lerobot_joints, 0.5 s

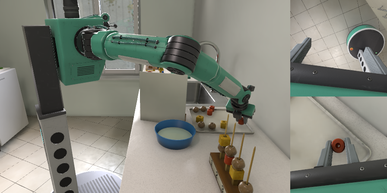R joints 91 75 -122 79 -67 26 -25, 630 -612 952, 56 14 -82, 25 -97 0, 25. L joints 127 87 -112 112 98 -104 25, 443 513 1217, 0 0 -100, 0 -100 0, 110. Torso joints 756. Base. Camera -229 -1082 1409, 51 78 -36, 84 -55 -1
{"right_j1.pos": 91.2, "right_j2.pos": 75.3, "right_j3.pos": -122.0, "right_j4.pos": 79.2, "right_j5.pos": -66.9, "right_j6.pos": 26.2, "right_j7.pos": -25.2, "right_grip.pos": 23, "left_j1.pos": 127.4, "left_j2.pos": 86.9, "left_j3.pos": -111.5, "left_j4.pos": 111.5, "left_j5.pos": 97.7, "left_j6.pos": -104.0, "left_j7.pos": 25.2, "left_grip.pos": 100, "t1.pos": 756.0, "forward.pos": 0.0, "left.pos": 0.0, "turn_left.pos": 0.0}

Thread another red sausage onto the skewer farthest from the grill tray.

{"right_j1.pos": 104.9, "right_j2.pos": 90.3, "right_j3.pos": -116.8, "right_j4.pos": 91.0, "right_j5.pos": -84.0, "right_j6.pos": 43.3, "right_j7.pos": -11.2, "right_grip.pos": 22, "left_j1.pos": 127.4, "left_j2.pos": 87.0, "left_j3.pos": -111.5, "left_j4.pos": 111.6, "left_j5.pos": 97.7, "left_j6.pos": -104.0, "left_j7.pos": 25.2, "left_grip.pos": 100, "t1.pos": 756.0, "forward.pos": 0.1, "left.pos": 0.0, "turn_left.pos": 0.0}
